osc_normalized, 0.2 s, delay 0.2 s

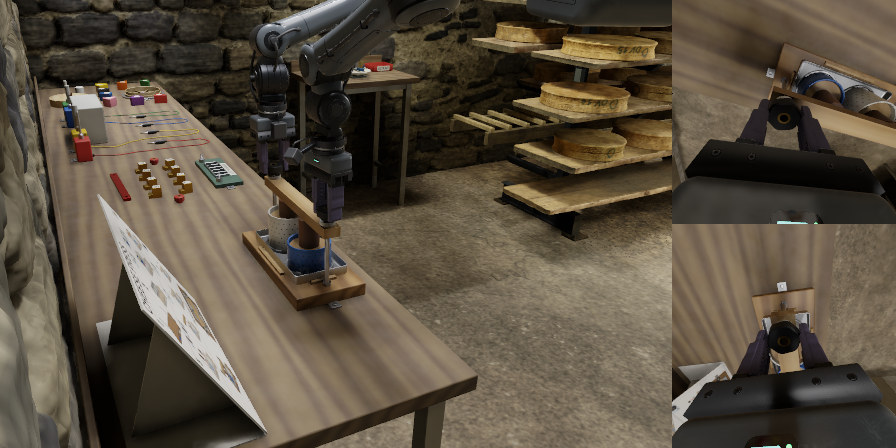R 602 -237 201, 0 0 -100, -89 -45 0, 42. L 482 33 199, 0 0 -100, 53 -85 0, 41. Base. Camera 521 1101 653, -5 -91 -41, -100 5 1

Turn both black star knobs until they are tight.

[0.000, 0.000, 0.000, -0.001, 0.000, -0.580, 0.19, 0.000, 0.000, 0.000, -0.001, 0.001, -0.620, 0.19, 0.000, 0.000, 0.000]
